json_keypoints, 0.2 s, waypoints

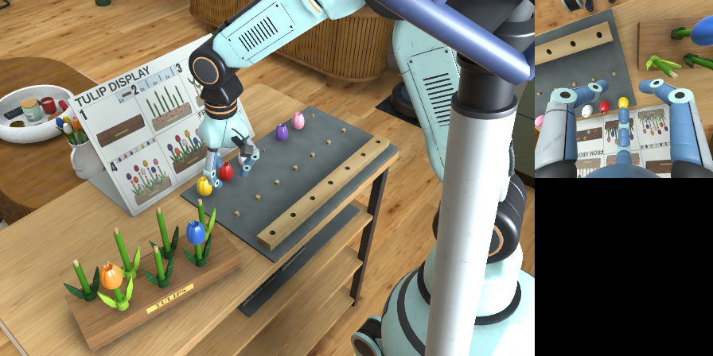R 419 98 181, -1 0 -100, 72 69 0, 50, tips 0 -33 147, 29 17 147, -28 16 147. Base. Camera -118 590 833, 48 -55 -68, -76 -65 0
{"arm": {"points": [419.9, 98.5, 301.1, 393.9, 74.3, 181.3, 444.6, 122.6, 181.0], "thumb": [0.0, -33.3, 146.7], "index": [28.6, 16.5, 146.6], "middle": [-28.4, 16.5, 146.6]}, "base": [0.0, 0.0, 0.000]}

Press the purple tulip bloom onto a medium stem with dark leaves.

{"arm": {"points": [437.2, 50.3, 287.4, 414.2, 23.2, 167.5, 460.7, 75.8, 167.2], "thumb": [0.0, -33.5, 146.9], "index": [28.6, 16.7, 146.6], "middle": [-28.4, 16.6, 146.6]}, "base": [-0.1, -0.2, 0.000]}
